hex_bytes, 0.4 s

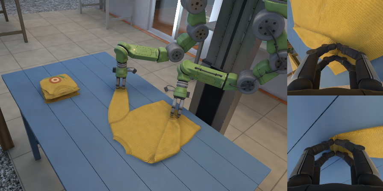R -68 761 1137, 0 100 0, 0 0 -100, 0, tips 18 -9 144, 18 6 142, -18 8 143, -18 -8 143. L 244 735 876, -14 82 -55, 20 57 80, 0, tips 19 9 144, 18 -4 142, -18 -4 143, -18 5 143. Base. Camera 775, 6 58 81, 99 -10 0

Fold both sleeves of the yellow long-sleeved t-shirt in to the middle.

800800800800800800FFF80080080080080080080080080080080080082A89E8288A484085DFFF800800800800800800800800800800800800800800800
